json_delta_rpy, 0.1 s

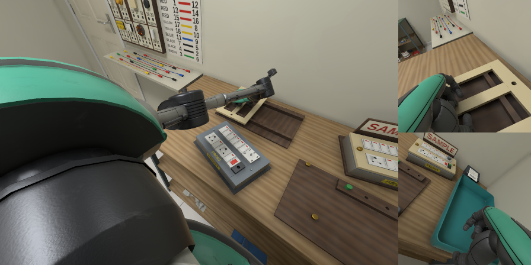R 353 -456 190, -1 0 -100, 100 1 -1, 28, tips 15 17 124, 15 77 125, 6 44 75, -10 40 66, -21 39 60. L 665 379 25, 35 4 -94, 14 -99 1, 20, tips 16 -22 107, 17 -71 107, 7 -44 75, -10 -40 66, -22 -39 60. Base. Head 47 47. Camera 91 58 538, 42 50 -76, 73 -68 -4

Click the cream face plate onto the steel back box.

{"right": {"grip": 0.29}, "left": {"grip": 0.04, "thumb": {"thumb_x": 0.1, "thumb_y": -3.0, "thumb_z": 0.0}, "index": {"index_x": 0.5, "index_y": 3.9, "index_z": 0.1}}}
